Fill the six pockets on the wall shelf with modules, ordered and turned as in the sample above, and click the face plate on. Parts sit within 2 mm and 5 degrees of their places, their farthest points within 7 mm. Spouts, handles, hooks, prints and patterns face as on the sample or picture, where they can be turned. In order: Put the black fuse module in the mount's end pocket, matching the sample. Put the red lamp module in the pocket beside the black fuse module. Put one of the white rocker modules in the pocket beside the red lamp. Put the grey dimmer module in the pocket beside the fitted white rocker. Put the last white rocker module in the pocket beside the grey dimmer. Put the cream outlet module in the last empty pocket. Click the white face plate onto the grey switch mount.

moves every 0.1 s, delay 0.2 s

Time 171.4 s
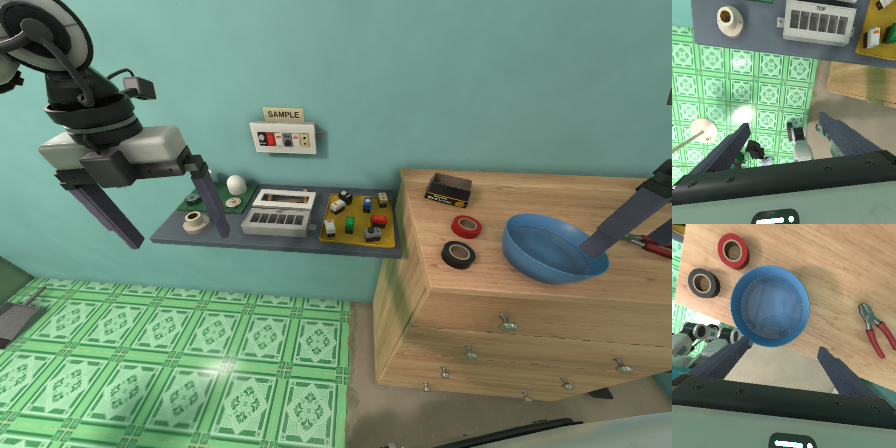C544 R622572309500600500598500517128e639519237 L439571314500600500598500517128e388516260 E490544

hold
B500500497
B502500488
B504500476
R501500500 L501500501 B505500464
B506500454
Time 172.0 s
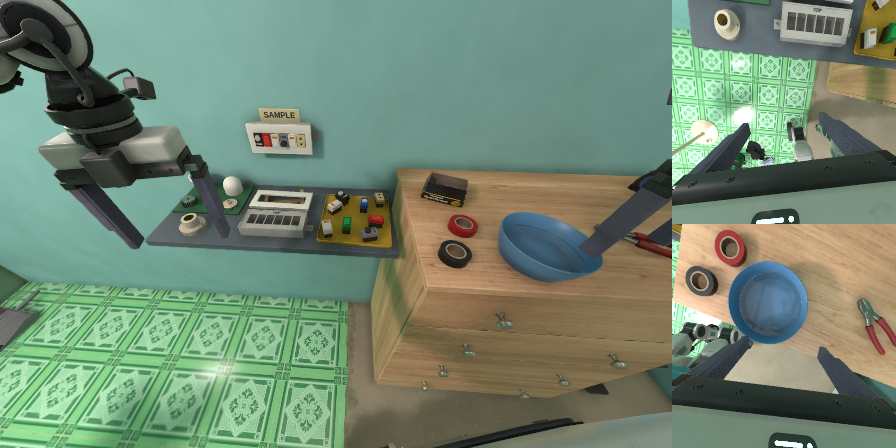C544 R622571309500600500598500517128e639519239 L439571314500600500598500517128e388516259 E490544

R501500499 L501500500 B508499445
B509499437
B510499430
R500500499 L501500500 B510500426
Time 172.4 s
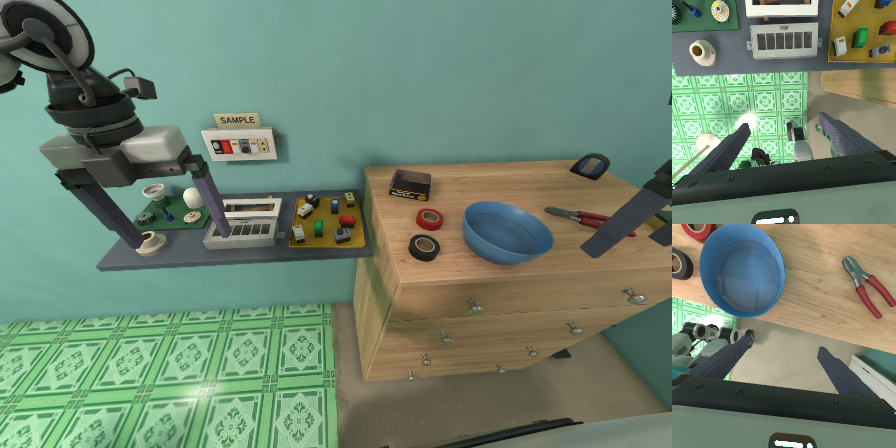C544 R623571309500600500599500517128e639518240 L439571314500600500598500517128e387516257 E490544

B510500424
B511499423
B511499424
R501501500 B510499428
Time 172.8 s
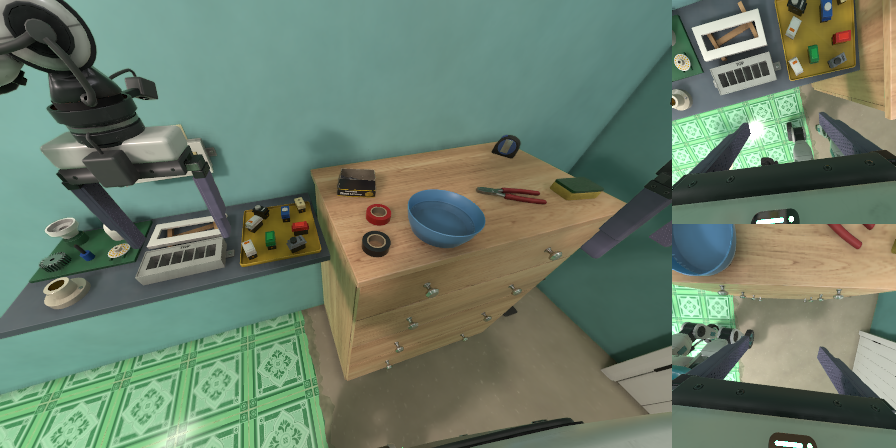C544 R623571309500600500598500517128e638518240 L439572314500600500598500518128e387516256 E490544

B509499433
B508500439
R500500501 B507500448
R499500501 L499500500 B506500458
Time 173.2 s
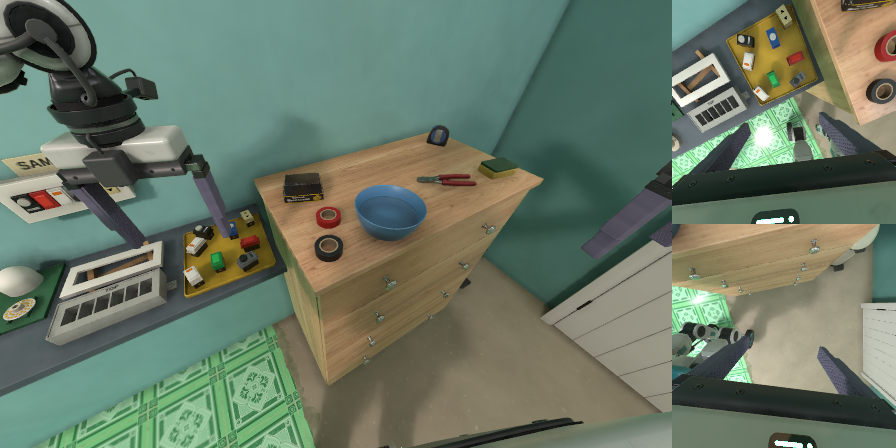C544 R623572309500600500598500517128e638518239 L439572314500600500598500518128e387516257 E490544

B505500468
B503500479
R499500500 L499500499 B501500491
R499500501
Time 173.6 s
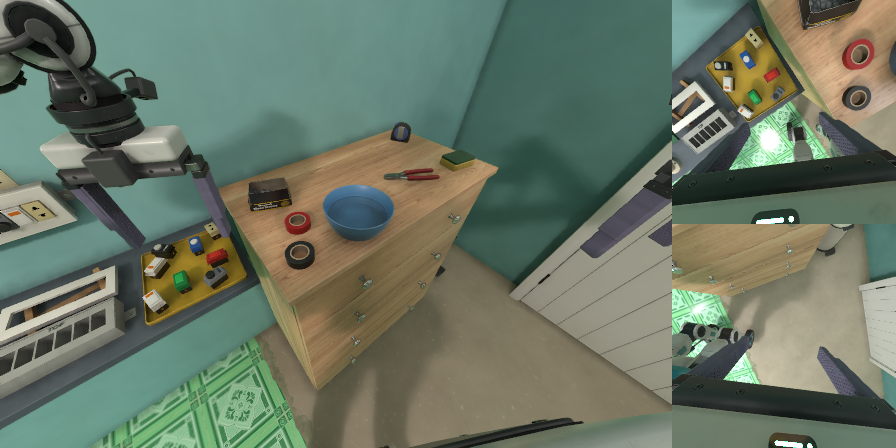C544 R623572309500600500598500517128e639518238 L439572314500600500598500517128e388516259 E490544

hold
hold
hold
hold
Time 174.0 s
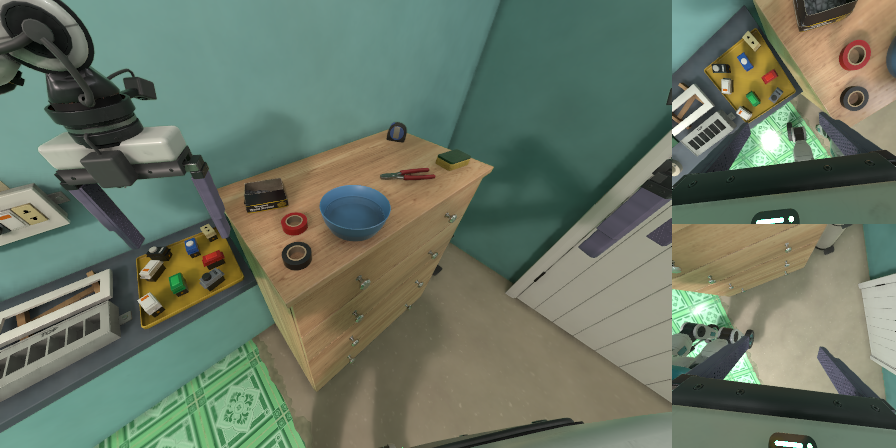C544 R622572309500600500598500517128e639519237 L439572314500600500598500518128e388516260 E490544

E501500
E514499
E540496
E573493
E604491
E628489
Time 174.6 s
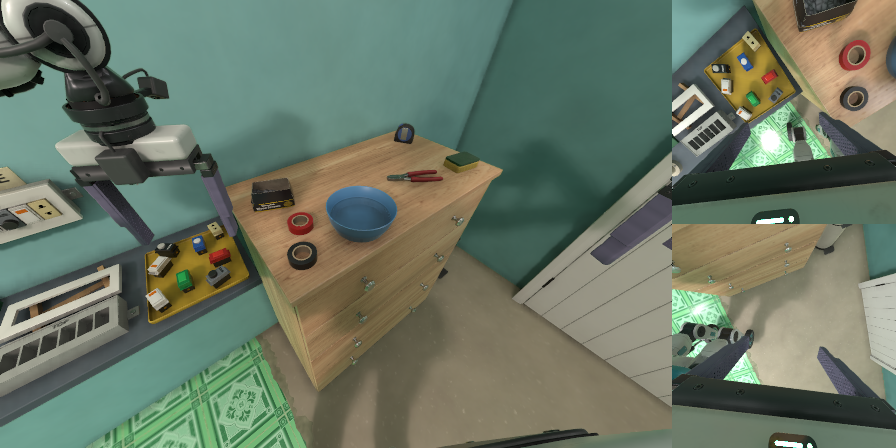C544 R627572302500600500599500512128e639519230 L444572317500600500599500512128e390516266 E493543

E641487
E641487
E628488
E604491
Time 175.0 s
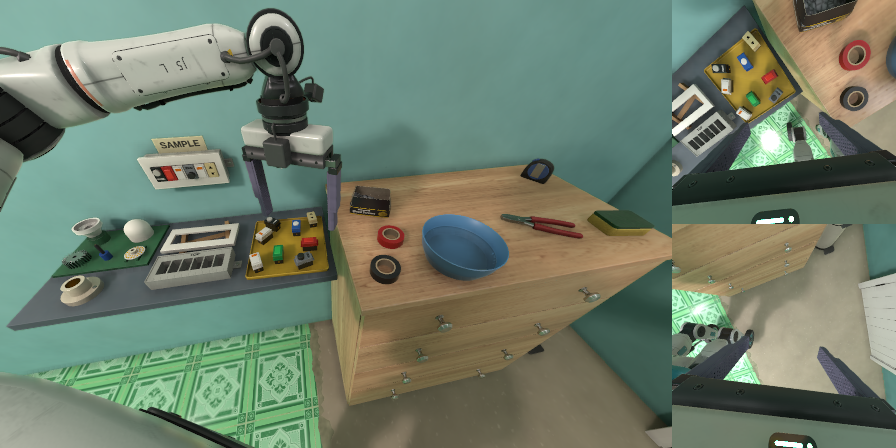C541 R647573233500600500593500462128e623520164 L494573335500600500593500462128e423517316 E522541

E570494
hold
hold
hold
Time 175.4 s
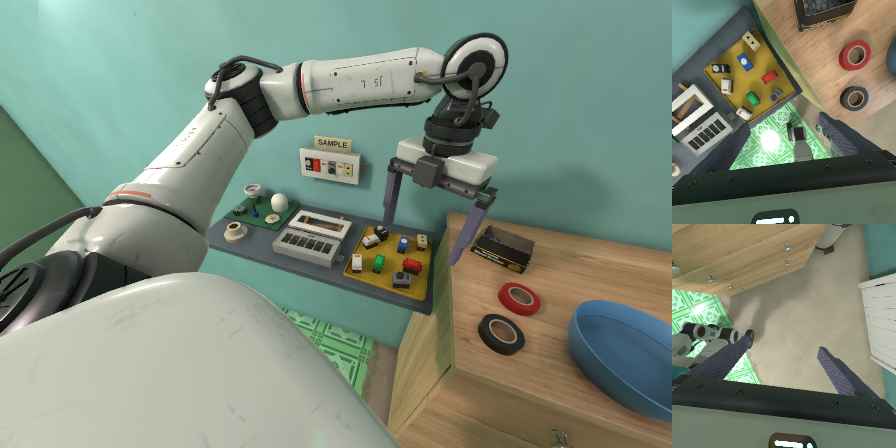C538 R633574165500600500564500423128e579521115 L546574326500600500564500423128e474518344 E550538

hold
hold
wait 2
L500503507500493499460
L500507515501485499460
